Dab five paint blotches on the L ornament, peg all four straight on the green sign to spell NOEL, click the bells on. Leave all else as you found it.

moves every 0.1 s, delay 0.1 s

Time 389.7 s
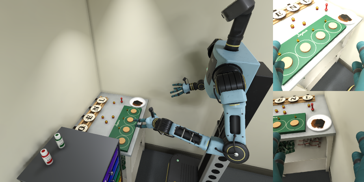C535 R575682516414543527533505594112t519434631i519566631m481566631r481434631e686621481 L512677427457552574587501550112t519566631i519434631m481434631r481566631e603644351

hold
B503502503
B511506512
B522512524
B533518535
B542524545
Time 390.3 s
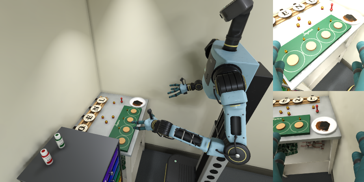C535 R563682511412542522526505596112t519434631i519566631m481566631r481434631e674621483 L505677418452552571583502555112t519566631i519434631m481434631r481566631e599644348

B548528553
L498501498 B553532558
B556533561
B556534562
B554532560
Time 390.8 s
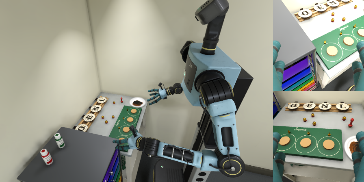C535 R516682485410543503505505600112t519434631i519566631m481566631r481434631e632621482 L479677382438552559570501572112t519566631i519434631m481434631r481566631e588644334

B550530555
B544526548
B536521539
R504499502 B526514529
B515508517
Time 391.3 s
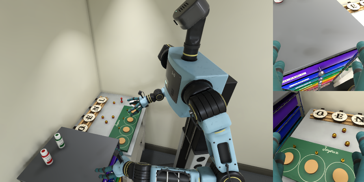C535 R485682458411543488489505599112t519434631i519566631m481566631r481434631e601621475 L466678351430552548557500582112t519566631i519434631m481434631r481566631e582644322

hold
hold
hold
hold
hold
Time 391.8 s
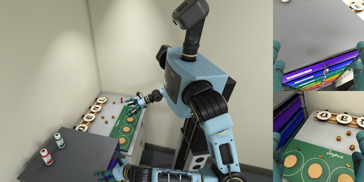C535 R484682458410542487488505599112t519434631i519566631m481566631r481434631e599621474 L467677350429552547556501583112t519566631i519434631m481434631r481566631e581644322

R496497507500502498500t500503500i500497500m500497500r500503500 L506501500
R494494519500504495500t500512500i500488500m500488500r500512500 L517500502
R491489535500507492500 L532500505
R488485546500509490500t500511500i500489500m500489500r500511500 L543499508
R485482554500511488500t500511499i500490499m500490499r500510499 L551500509
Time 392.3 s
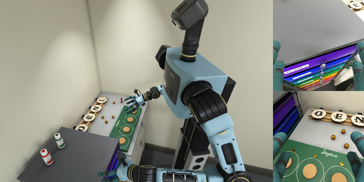C535 R481679467414550492495506600092t519446631i519554632m481554632r481446632e598622476 L475677351429552547556501583112t519566631i519434631m481434631r481566631e590640322

R482481558500512486500t500511500i500489500m500489500r500511500 L555500509
R481480560501513485500t500503500i500495500m500495500r500505500e481521516 L553500508
R481480560501513485500t500515500i500476499m500476499r500524499e475524523 L549500507
R481480561501513486500t500504500i500494500m500494500r500506500 L538500506
R481480561501513486500t500518498i500475497m500475497r500525497 L527500505
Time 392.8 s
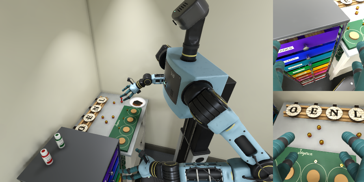C535 R474672493426567506513505599057t519462631i519536631m481536631r481464631e590629484 L497677354429552547556501583112t519566631i519434631m481434631r481566631e608625325

R481481559501513486500t500495500i500508500m500508500r500492500 L515500503
R482482554501512487500i500509500m500509500r500491500e459516537
R486485543501510490500
R490489531501507493500
R494493518501504496500
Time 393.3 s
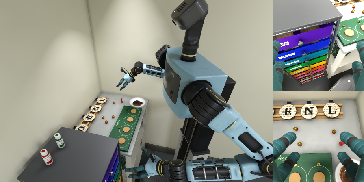C535 R467665514440578517528501596068t519458631i519542631m481542631r481458631e575636498 L500677355429552547556501583112t519566631i519434631m481434631r481566631e611622325

hold
R500498502500501499500
hold
hold
hold
